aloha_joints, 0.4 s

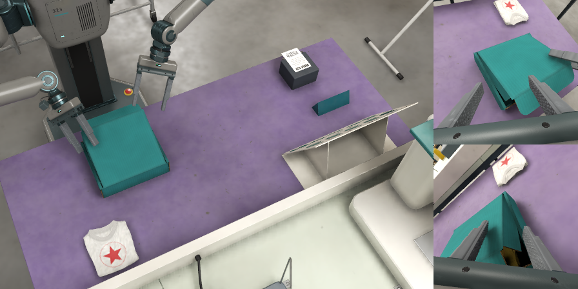R joints 93 46 -99 138 -146 77 142, 611 -147 118, 76 17 -63, -36 -69 -63, 70. L joints 124 44 -116 122 -89 43 61, 601 101 206, 40 -45 -80, -38 -87 30, 92. Torso joints 597. Base. Camera 1698 -226 1669, -48 27 -84, 45 89 2
[2.157, 0.772, -2.032, 2.125, -1.560, 0.748, 1.068, 0.72, 1.620, 0.808, -1.735, 2.408, -2.544, 1.349, 2.470, 0.55, 0.597, 0.000, 0.000, 0.000]

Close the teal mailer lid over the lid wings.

[2.109, 0.730, -1.950, 1.999, -1.270, 0.871, 0.545, 0.75, 1.620, 0.807, -1.735, 2.408, -2.543, 1.350, 2.469, 0.55, 0.597, 0.000, 0.000, 0.000]
